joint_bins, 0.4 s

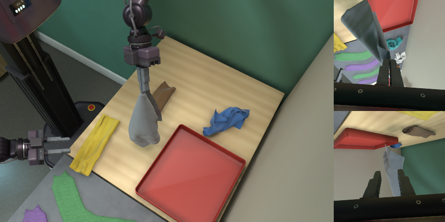R joints -42 21 17 102 -50 20 -2, 327 -221 983, 68 67 -31, -70 71 0, 32. L joints 108 40 -114 116 -38 -8 60, 510 11 1210, 39 -48 -78, 87 -10 49, 2. Torso joints 947. Base. Camera 817 -381 1957, -24 42 -88, 85 53 2

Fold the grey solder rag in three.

128 128 128 128 128 128 128 73 140 122 115 131 135 124 79 0 128 128 128 128
